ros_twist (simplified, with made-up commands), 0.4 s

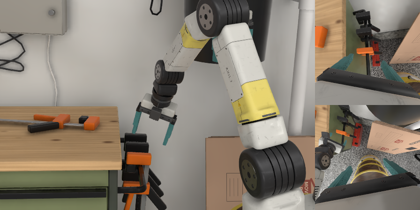R 509 -59 1276, 0 0 -100, 0 -100 0, 110. L 670 136 998, 42 -2 -91, -64 -71 -29, 99. Camera -753 1002 1566, 82 -51 -27, -52 -85 3

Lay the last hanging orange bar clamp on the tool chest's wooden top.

right_twist: {linear: {x: 0.000, y: 0.000, z: 0.000}, angular: {x: 0.00, y: 0.00, z: 0.00}}
right_gripper: {position: 0.110}
left_twist: {linear: {x: 0.022, y: 0.032, z: -0.074}, angular: {x: -0.51, y: -0.07, z: 0.46}}
left_gripper: {position: 0.099}
